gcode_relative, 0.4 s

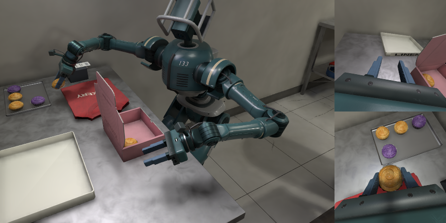R 518 -437 962, 49 -30 -82, -40 -91 9, 57. L 576 323 1004, 77 -55 -33, -58 -81 1, 45. Base. Camera 978 815 1596, -59 -59 -55, -71 70 1

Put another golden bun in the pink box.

T1 G91 G1 X-37.4 Y89.0 Z1.3 A1.6 B2.2 C7.4 S57.2
